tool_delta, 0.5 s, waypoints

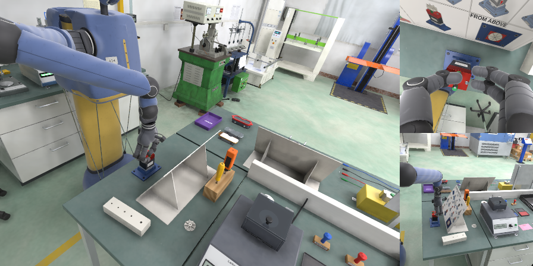R -147 705 764, -1 100 2, -40 1 -92, 17, tips 0 -19 156, 15 20 160, -15 20 160. Base. Camera 826, 9 57 82, 99 -15 0

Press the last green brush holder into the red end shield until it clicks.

R502504485499500500534t500476508i500513500m500513500 B500500500
